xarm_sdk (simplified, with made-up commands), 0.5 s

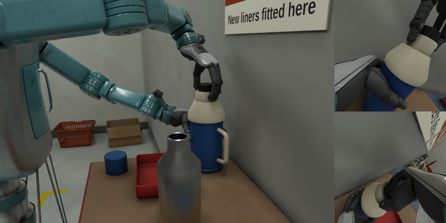R 595 -133 225, 0 -1 -100, 28 -96 1, 50, tips 15 14 124, 21 79 125, 3 79 125. L 597 -130 100, 10 -94 -34, -99 -10 0, 92, tips 16 9 123, 21 -100 126, 4 -96 127. Base. Camera 299 -812 379, 25 93 -27, 96 -27 -4
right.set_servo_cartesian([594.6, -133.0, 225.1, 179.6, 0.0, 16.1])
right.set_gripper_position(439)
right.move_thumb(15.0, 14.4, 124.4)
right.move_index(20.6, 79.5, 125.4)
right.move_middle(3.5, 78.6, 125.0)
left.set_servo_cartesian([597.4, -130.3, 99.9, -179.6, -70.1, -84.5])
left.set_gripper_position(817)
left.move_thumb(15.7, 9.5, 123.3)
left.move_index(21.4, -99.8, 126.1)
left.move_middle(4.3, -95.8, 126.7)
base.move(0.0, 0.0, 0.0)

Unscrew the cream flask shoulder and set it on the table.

right.set_servo_cartesian([595.7, -132.9, 225.4, 180.1, -0.2, 70.9])
right.set_gripper_position(310)
right.move_thumb(18.8, 55.1, 111.3)
right.move_index(20.2, 52.5, 118.5)
right.move_middle(4.7, 62.8, 121.1)
left.set_servo_cartesian([596.9, -130.6, 98.2, -179.8, -70.1, -84.4])
left.set_gripper_position(682)
left.move_thumb(15.4, -29.2, 125.2)
left.move_index(20.1, -80.9, 129.0)
left.move_middle(3.7, -77.9, 126.2)
